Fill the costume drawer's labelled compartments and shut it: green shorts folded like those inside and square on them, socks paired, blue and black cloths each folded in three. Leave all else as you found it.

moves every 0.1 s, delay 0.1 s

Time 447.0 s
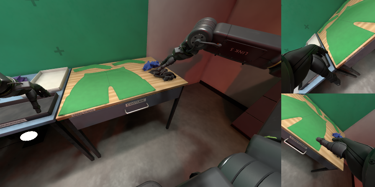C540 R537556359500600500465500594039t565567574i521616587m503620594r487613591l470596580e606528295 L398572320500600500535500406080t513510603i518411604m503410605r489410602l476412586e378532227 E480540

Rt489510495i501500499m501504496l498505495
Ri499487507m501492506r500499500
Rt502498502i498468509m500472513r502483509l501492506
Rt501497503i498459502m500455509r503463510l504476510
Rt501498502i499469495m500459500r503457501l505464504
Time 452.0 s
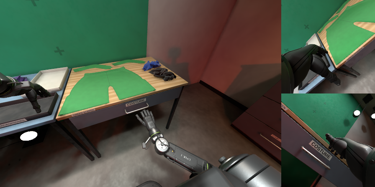C540 R504629342467553578479415549000t554580567i520568589m504570593r489566589l474558577e590620260 L398571320500600500535500406080t513510603i518411604m503410605r489410602l476412586e378532227 E480540

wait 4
R501499499
hold
hold
hold
R496504509
R492508519
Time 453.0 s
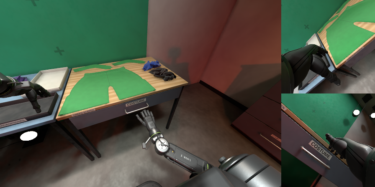C540 R504629342467553578479415549000t554580567i520568589m504570593r489566589l474558577e590620260 L398571320500600500535500406080t513510603i518411604m503410605r489410602l476412586e378532227 E480540

R489511526
R488512528
R488512527
R489511527
R489511527
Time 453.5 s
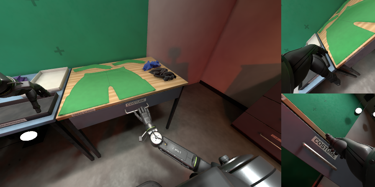C540 R499635354467553578479415549000t554580567i520568589m504570593r489566589l474558577e582624266 L398571320500600500535500406080t513510603i518411604m503410605r489410602l476412586e378532227 E480540

R490511527
R491510521
R494508516
R495507511
R496506510
